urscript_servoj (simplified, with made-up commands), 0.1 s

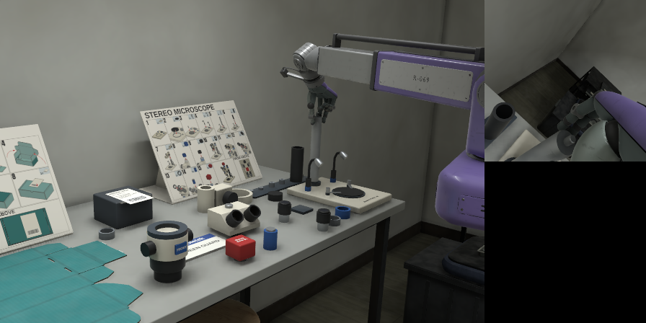R joints 28 92 203 -34 -79 70, 658 -428 242, -1 1 -100, -10 -100 -1, 39, tips 16 20 122, 24 75 123, 6 74 123, -9 29 72, -18 31 63. Torso joints 700. Base. Camera -48 1162 530, 51 -82 -24, -85 -53 3
servoj([0.4848, 1.6070, 0.203, -0.5964, -1.3804, 1.2302])
rq_move(148)
set_thumb([0.016, 0.020, 0.122])
set_index([0.024, 0.075, 0.123])
set_middle([0.006, 0.074, 0.123])
set_ring([-0.009, 0.029, 0.072])
set_little([-0.018, 0.031, 0.063])
set_torso([0.700])
set_base([0.000, 0.000, 0.0000])

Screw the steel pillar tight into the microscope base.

servoj([0.5562, 1.6102, 0.161, -0.3576, -1.0704, 0.6258])
rq_move(150)
set_thumb([0.015, 0.020, 0.122])
set_ring([-0.009, 0.031, 0.076])
set_little([-0.018, 0.032, 0.069])
set_base([0.000, 0.000, 0.0001])
